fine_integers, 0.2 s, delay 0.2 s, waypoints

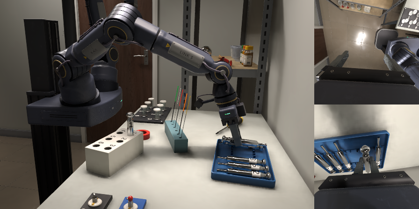R 663 -361 48, 32 -4 -95, 19 98 2, 18. L 151 469 457, 0 0 -100, 0 -100 0, 110. Base. Camera 508 -1163 362, -12 96 -25, 99 13 0
66284,-36102,4814,2687,27957,-174,1837,15072,46915,45676,31406,1,-35,11000,0,0,0

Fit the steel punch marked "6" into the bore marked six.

63932,-36785,11983,6018,28520,2226,37,15017,46863,45704,31406,1,-13,11000,25,-8,6
